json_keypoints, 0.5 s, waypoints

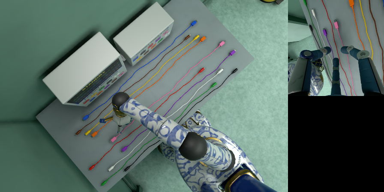R 484 250 174, -26 33 -91, 57 -70 -42, 29, tips 0 -23 146, 20 11 147, -20 11 147. Base. Camera 454 125 1274, 6 -5 -100, -66 -75 0
{"arm": {"points": [515.7, 209.5, 282.6, 470.2, 266.8, 184.4, 498.3, 232.2, 163.5], "thumb": [0.0, -22.8, 146.3], "index": [19.7, 11.1, 146.8], "middle": [-19.5, 11.2, 146.8]}, "base": [0.0, 0.0, 0.000]}

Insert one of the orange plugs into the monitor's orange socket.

{"arm": {"points": [549.4, 277.8, 189.5, 529.7, 379.2, 123.6, 537.5, 345.4, 88.0], "thumb": [0.0, -22.9, 146.3], "index": [20.0, 11.2, 146.9], "middle": [-19.8, 11.4, 146.9]}, "base": [-0.1, -0.1, 0.000]}
